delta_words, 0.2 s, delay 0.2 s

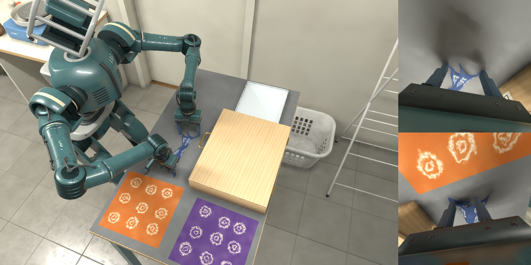R -182 1061 634, 3 99 13, -89 -3 45, 43. L -96 1077 828, -2 99 -17, 99 0 -17, 73. Base. Camera 1091, -4 79 61, 100 5 0

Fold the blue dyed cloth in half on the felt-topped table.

R right 12 down 5 away 1 tipaway 1 cw 10 tipright 2 L down 23 away 1 tipaway 0 open 1 B500500500
